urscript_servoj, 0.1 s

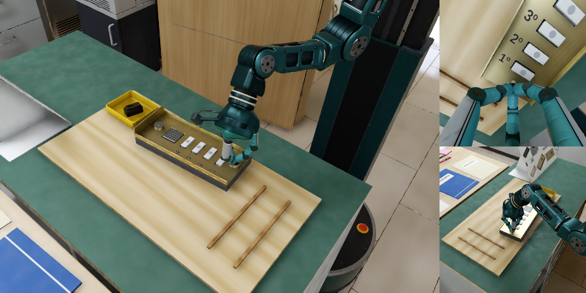R joints 20 11 89 20 -65 148, 486 -113 922, 0 0 -100, -99 -15 0, 2, tips 0 -9 151, 8 5 151, -8 5 151. Torso joints 835. Base. Camera 1028 234 1591, -58 -42 -70, -62 78 4
servoj([0.3532, 0.1837, 1.5601, 0.3520, -1.1346, 2.5910])
rq_move(251)
set_thumb([0.000, -0.009, 0.151])
set_index([0.008, 0.005, 0.151])
set_middle([-0.008, 0.005, 0.151])
set_torso([0.835])
set_base([0.000, 0.000, 0.0000])

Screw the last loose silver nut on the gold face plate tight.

servoj([0.3767, 0.1990, 1.5613, 0.4485, -1.2261, 2.4242])
rq_move(239)
set_thumb([0.000, -0.013, 0.154])
set_index([0.011, 0.007, 0.154])
set_middle([-0.010, 0.006, 0.154])
set_torso([0.834])
set_base([0.000, 0.000, -0.0001])
